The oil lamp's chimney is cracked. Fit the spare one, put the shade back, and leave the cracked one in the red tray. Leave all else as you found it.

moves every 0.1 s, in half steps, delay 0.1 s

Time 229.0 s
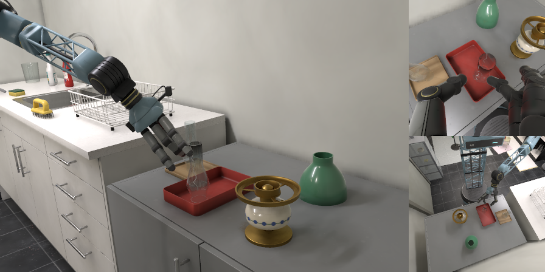C517 R470586523563577504506500400050t500463676i530606671m500536678r470612667e326483561

R471460596501498494500i500512491r500509492
R489466606499496494500i500510492r500506494e481416494
R496474612499496494500i500508494r500504496e493424496
R494484611502496492500r500503497e503440497
R492492609r500503497e509454498
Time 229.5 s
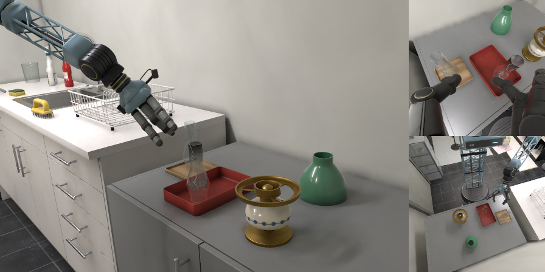C517 R465577549567574506509500400069t500453676i530624658m500545678r470619662e320464559

R493502599501498494500i500501499e508464500
R494504585r500506494e516476501
R493508560501498496500e510486502
R495506540i500502498e506494501
R498502520
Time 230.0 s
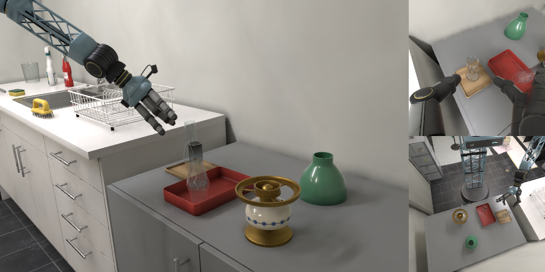C517 R464578570570571507510500400069t500453676i530623659m500545678r470618662e324457560

hold
hold
Ri500503497
R500502498t500502500i500502498m500498500
R510510500t500505500m500495500
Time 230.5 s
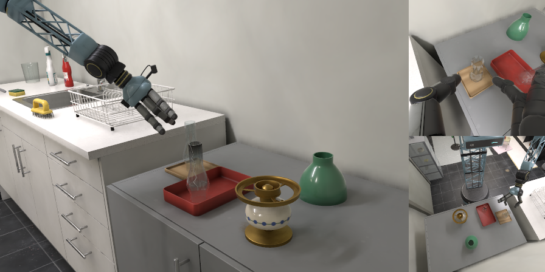C517 R463578572570571507510500401069t500453676i530623659m500545678r470619662e324457560

R522520501
R538536502t500505500m500495500
R551548503t500505500m500495500
R553550503t500505500m500495500
R546542504t500502500m500497500
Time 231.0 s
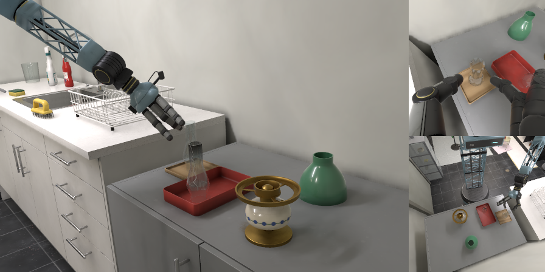C517 R472586572571571507510500401057t500459676i530622660m500538678r470619662e332468563

R532532503t500505499i500501499m500493498r500504497
R522522503t500503500i500503497m500497500r500506495
R510512500t500505500m500495500
Rt500504500m500497501
Rt500505500m500496500
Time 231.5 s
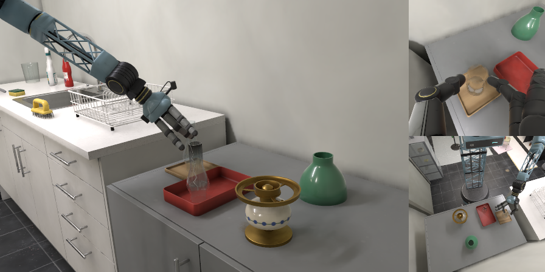C517 R478593573570571507510500401045t500464676i530621660m500532678r470624658e336474564

Rt500505500m500495500
Rt500505500m500495500
Rt500504500m500495500
Rt500504500m500501500
Rt500502500i500503497m500496499
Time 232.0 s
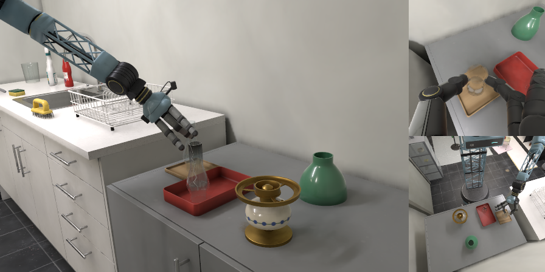C517 R478592573570571507510500401035t500470676i530621660m500528678r470624657e336474564

Rt500504498i500500499m500491497r500497503
Rt500506498i500496503m500486496r500492506
R500496500i500494505m500488496r500491508
R500484500t500508498i500494504r500492506
R500468500500502500500i500496503m500489497r500492506
R500442500500504500500i500496502r500492506
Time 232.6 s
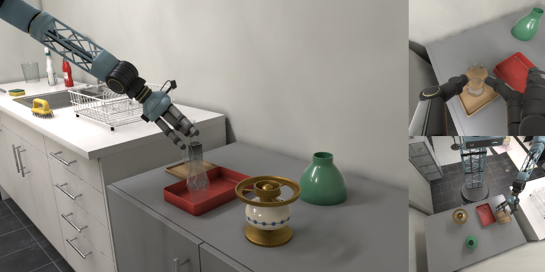C517 R478590573571571507510500401033t500470675i530611668m500526678r470614666e336471564

R502420498500508500500i500495503r500492505
R504408493500510500500r500493505
R507406487500512500500t500507498i500494504r500496503
R514408472500514500500i500494503r500496502
R525408452500516500500r500502499
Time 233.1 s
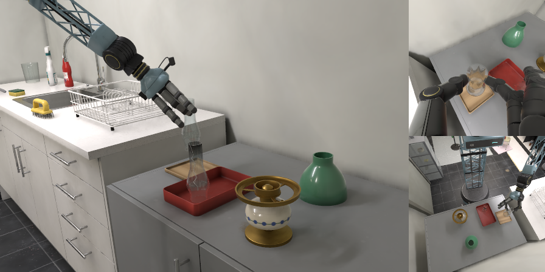C517 R479568570571570501502500400033t500470675i530604673m500526678r470605672e344442561

R534418428500518500500
R542436411500518502500i500496502
R546458402500518502500
R550476396498518500500i500495502
R550488392498520500500
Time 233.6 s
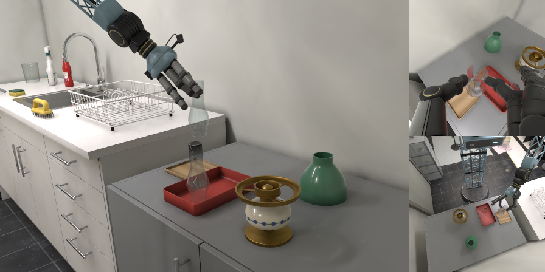C517 R490553548570571491486500401033t500470675i530597675m500526678r470606671e356426557

R548494392500520500500
R553496391500520500500
R551500390498520500500
R550500392498520500500
R551500390500520500500e560524505
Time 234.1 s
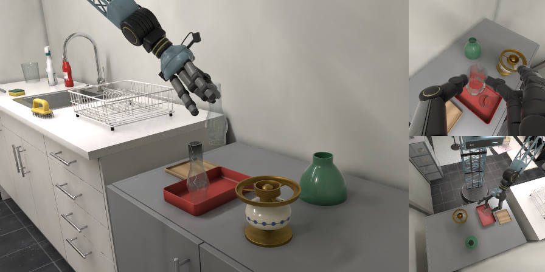C517 R502553520567571478469500405033t500470675i530595676m500526678r470606671e370429558

R551498390500520500500e565524502
R548500392500518500500e572520497
R550498392500518500500
R551500390500518500500
R551502390500518500500
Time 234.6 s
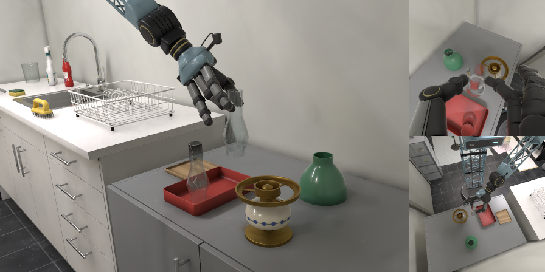C517 R514553491563571468454500411033t500470675i530595676m500526678r470606671e389433556

R550506392498516500500
R547508398498514498500
R543512409500512500500
R532516431500508500500
R520518455500506500500
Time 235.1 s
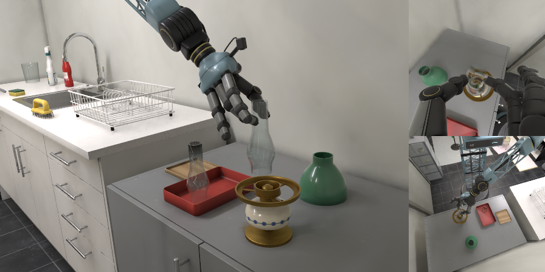C517 R525556467559571461444500417033t500470675i530595676m500526678r470606671e408441553

R509516479e519524498
R503506495e509508498
Re500504500
hold
hold
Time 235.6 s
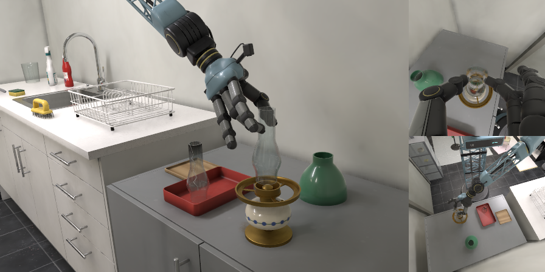C517 R526558464558571460443500418033t500470675i530595676m500526678r470606671e411444552

R498502500
R498506498
R500510498
R500512498
R500512498
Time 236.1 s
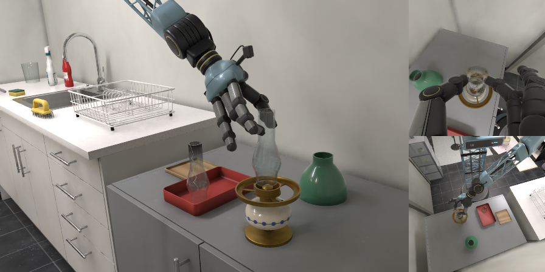C517 R526560464558571460443500418033t500470675i530595676m500526678r470606671e411447553

R498512500
R500510500
R500512500
R500512498
R498512500
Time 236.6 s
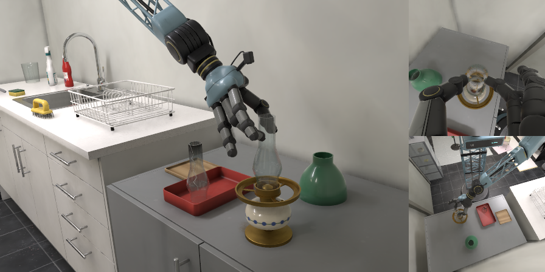C517 R527563464558571460443500418033t500470675i530595676m500526678r470606671e411451554

R498510500
R500510500
R500512500
R500512500
R500498500
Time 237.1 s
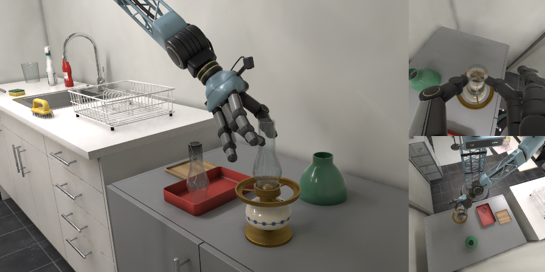C517 R526565464558571460443500418033t500470675i530595676m500526678r470606671e410454555

hold
hold
hold
hold
hold
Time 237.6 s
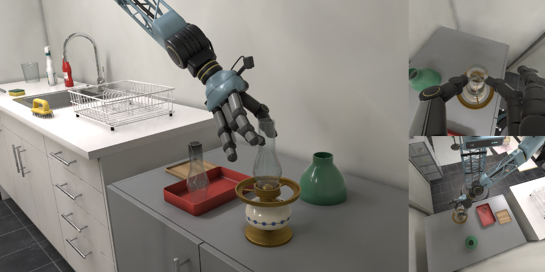C517 R527565464558571460443500418033t500470675i530595676m500526678r470606671e411454554

R498498500t500505499i500499500m500492498r500501499
Rt500501500i500499500m500498500r500501500
R498496502t500499500i500501500m500501500
R498494502t500500499i500501500m500499500r500501499
R492494508t500500499m500500499
R483496521500500498500t500499500r500499501
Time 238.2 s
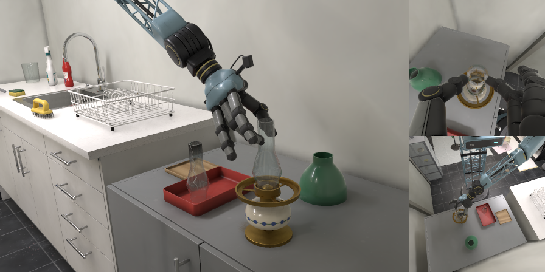C517 R526564465558571460443500418036t500469675i530596676m500528678r470606671e410452555

R473498541498498498500t500497500m500503499r500498502
R466500560498496498500t500492501i500509495m500508500r500506496
R471506584498494498500t500489500i500517491m500512500r500510493
R482514599498494498500t500488500i500520488m500512500r500514490
R497524606499494496500t500488500i500518488m500512500r500513490
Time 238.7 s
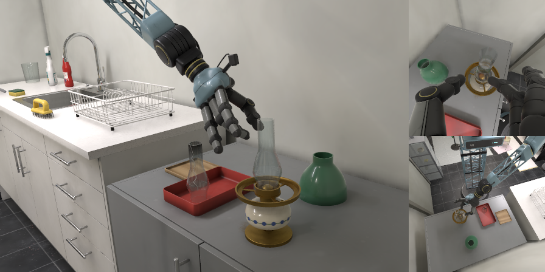C517 R519565482561569461447500415056t500459676i530610668m500539678r470615666e398449558

R510528605499494496500t500488500i500513490m500511500r500509492
R523534601497492495500t500487500m500512500r500505495
R536536598497492495500t500490500i500505496m500510500r500504497
R551542585499492496500m500506500
R566544574499492496500
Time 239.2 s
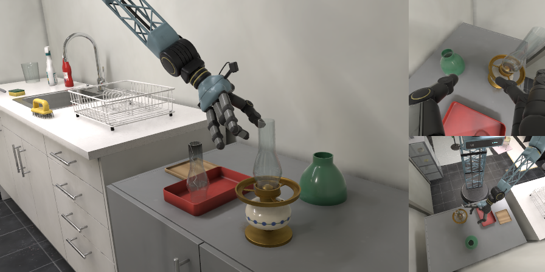C517 R527574507566566463451500413086t500445676i530624658m500554678r470624657e401447557

R580546556499492496500i500501499
R589546544499492496500e565552484
R596544527501492496500e565562482
R597542517500492498500e566564478
R590538510500492498500e560560476
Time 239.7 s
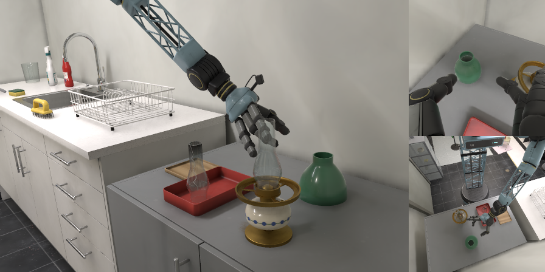C517 R549585517570563466456500410087t500443676i530623658m500554678r470624657e420459551

R577532505498492498500e552552477
R555522502e534538483
R534514501500496498500e521528490
R516506501e509514496
R505504497
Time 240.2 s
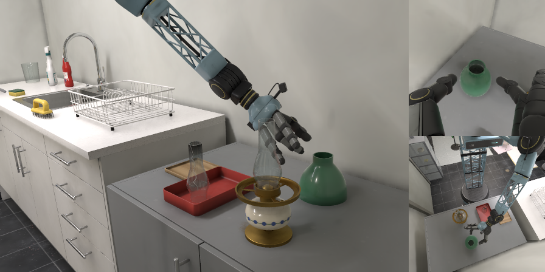C517 R562590518572562468459499409087t500443676i530623658m500554678r470624657e430466546

hold
hold
R507506497t500502500m500498500
R518514492t500505500m500495500
R532524486
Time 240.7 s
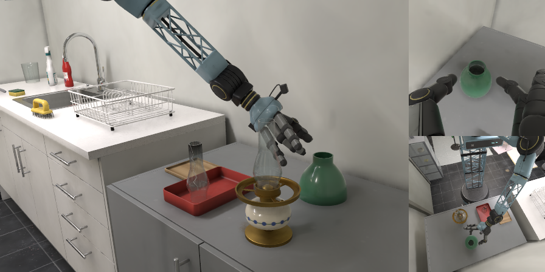C517 R564591517572562468459500409085t500445676i530623658m500553678r470624657e431467545

R540530484t500505500m500495500
R539532482t500505500m500495500
R534530485t500505500m500495500
R525522489t500505500m500495500
R518514492t500505500m500495500
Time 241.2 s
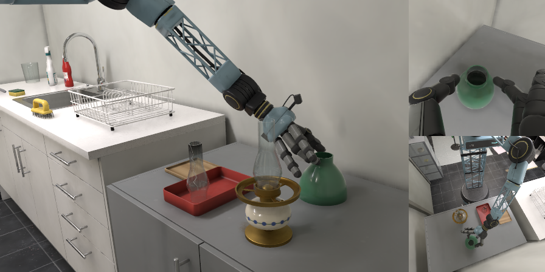C517 R572599513572562468459499409071t500452676i530623658m500545678r470624657e440474538

R509508496t500505500m500495500
R504502499t500505500m500495500
Rt500505500m500495500
Rt500505500m500495500
Rt500505500m500495500
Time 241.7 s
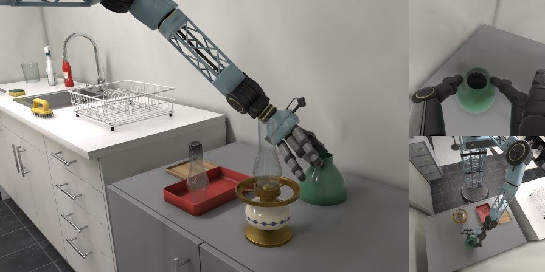C517 R574600513572562468460500409057t500458676i530623658m500538678r470624657e441476538

Rt500505500m500495500
Rt500505500m500501500
Rt500501500m500498500
Rt500504499i500499500m500492498r500497503
Rt500507499i500495504m500485497r500493506
Rt500509498i500492507m500484496r500493506
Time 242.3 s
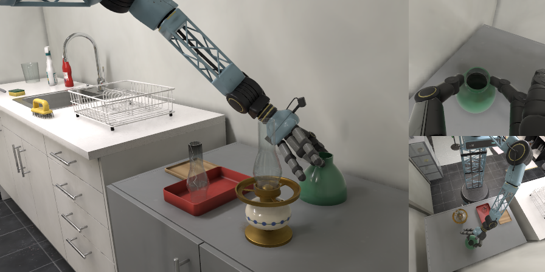C517 R574600513572562468460500409051t500461676i530619662m500536678r470622659e441476538

Rt500510498i500493506m500484496r500492506
R500496500i500494504r500492506
R500484500i500495504r500492506
R500468500i500497502r500492505
R500440500500502498500r500492505
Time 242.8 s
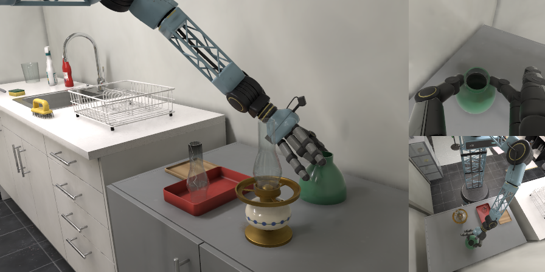C517 R574597513572562468460500408050t500462676i530608670m500535678r470610668e441473538

R498418500r500492505
R500396502500504500500i500499501r500492505
R498384502500504502500
R500376500500506502500
R500376498500506500500e498386471
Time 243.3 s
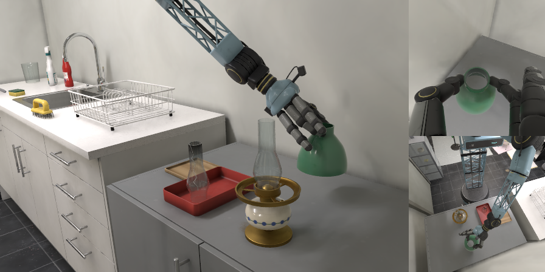C517 R573572513571562466457500410050t500462676i530607671m500535678r470600675e440449535

R502376500500506500500e497392467
R500378500500506500500e494394462
R495378495500506500500e491394457
R488380487500506500500e484400460
R477384474500506502500e473402463
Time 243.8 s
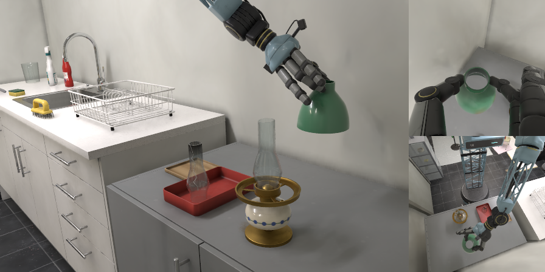C517 R573541512570561463453501412050t500462676i530606672m500535678r470600675e437423527

R465392462500508502500e465406466
R449410444500508500500e455412474
R435432430500506500500
R424458420498506500500
R418476416498506500500
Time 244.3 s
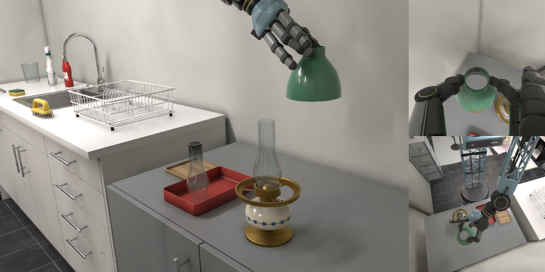C517 R559521497568562460449501414050t500462676i530606672m500535678r470600675e424402522

R417494414498506502500
R419502412500508502500e444494533
R417510410e440516550
R419510412498506500500e434536565
R423508422498506500500
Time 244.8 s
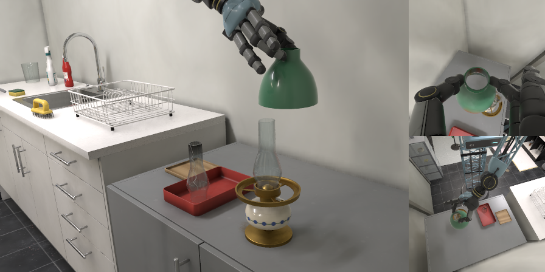C517 R538521475566562458445501416050t500462676i530606672m500535678r470600675e408403533

R435506430498506500500
R454504449
R469504464
R485502482
R496500491498502500500
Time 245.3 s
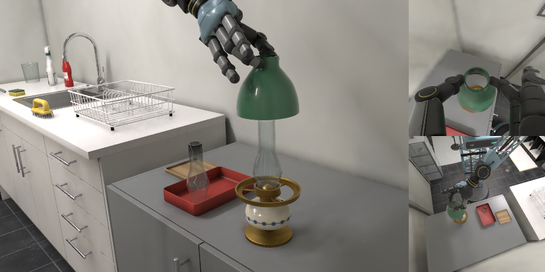C517 R526522464565562456444500417050t500462676i530606672m500535678r470600675e398418547

R500498500
hold
hold
R498512500
R498528500
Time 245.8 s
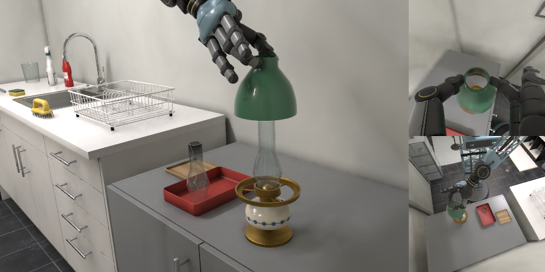C517 R526523464565562455443500418050t500462676i530606672m500535678r470600675e398417546

R500552500
R500568502
R498586500e510612537
R498596500
R498596498
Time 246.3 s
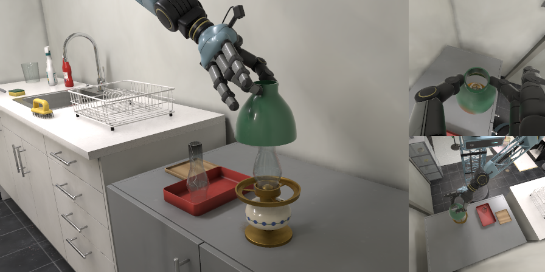C517 R526542464565561455443500418050t500462676i530606672m500535678r470600675e400442556

R498588500
R498580500
R498576500
R500568498
R500558500
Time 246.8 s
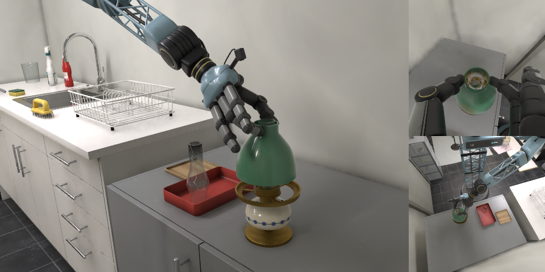C517 R526563464565561455443500418050t500462676i530606672m500535678r470600675e400468560

R498542500
R498528500
R500518500
R500516500
R500510500
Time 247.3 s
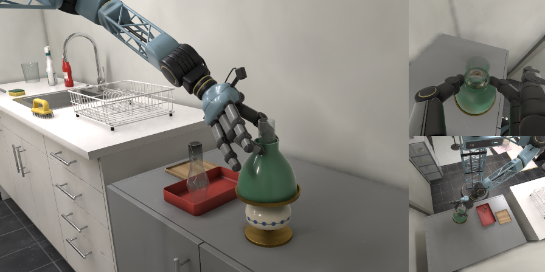C517 R526571464565561455443500418050t500462676i530606672m500535678r470600675e400477560

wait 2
R498500500t500508499m500488498
Rt500503499m500495499
R500498500t500499500i500501500m500501500
R498496502t500500499m500500499
R490490506t500500499m500500499
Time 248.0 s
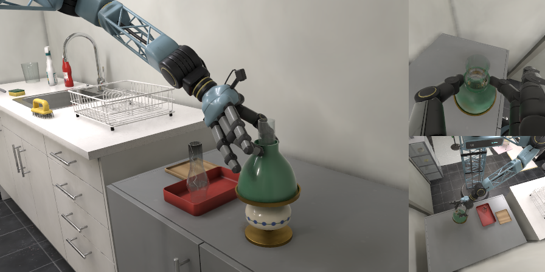C517 R526571464565561455443500418053t500461676i530605672m500537678r470600675e400476560

R481482512t500499500i500501500m500499500
R467470521t500498500m500502500
R454462531t500494501i500502499m500506501r500505497
R440456540t500491500i500510493m500510500r500514491
R432452547t500489500i500514490m500512500r500515491
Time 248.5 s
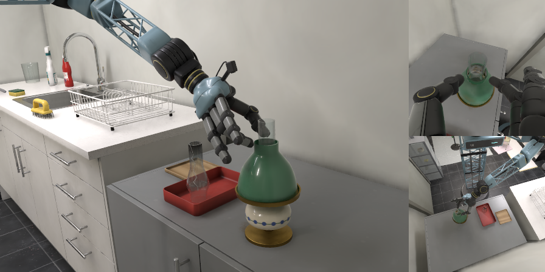C517 R519564470565561455443500418059t500458676i530608671m500540678r470602674e389466563

R435456543t500488500m500512500r500515490
R443466537t500487500i500509492m500512500r500512490
R457478527t500490500i500505496m500509500r500508493
R471486518i500505496r500506494
R488492510i500505496r500504496
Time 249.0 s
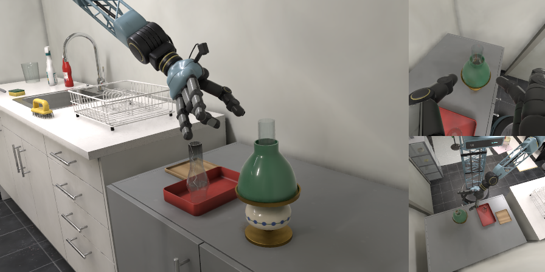C517 R504555479565561455443500418091t500442676i530619662m500556678r470621660e376450563

Ri500504496
Rr500502499
Ri500503497
hold
hold
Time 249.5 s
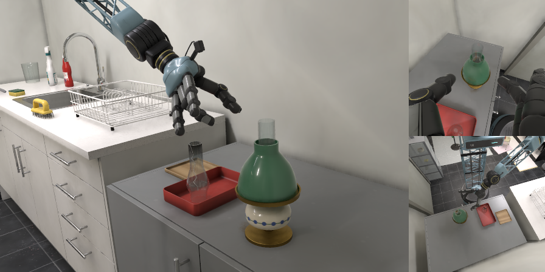C517 R504555480565561455443500418094t500440676i530621660m500557678r470626656e376449563

Ri500505496
hold
Ri500502498
hold
hold
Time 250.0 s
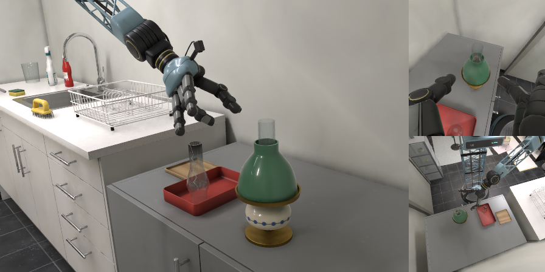C517 R504555480565561455443500418094t500440676i530625657m500557678r470625657e376449563

hold
hold
hold
hold
hold
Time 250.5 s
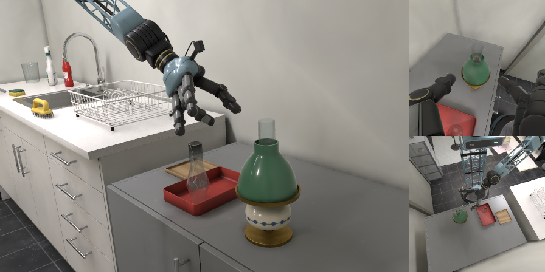C517 R504555480565561455443500418094t500440676i530625657m500557678r470625657e376449563

hold
hold
hold
hold
hold
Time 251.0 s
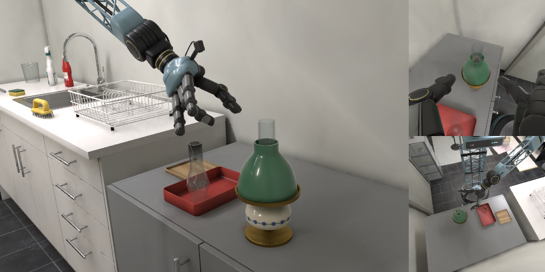C517 R504555480565561455443500418094t500440676i530625657m500557678r470625657e376449563

done
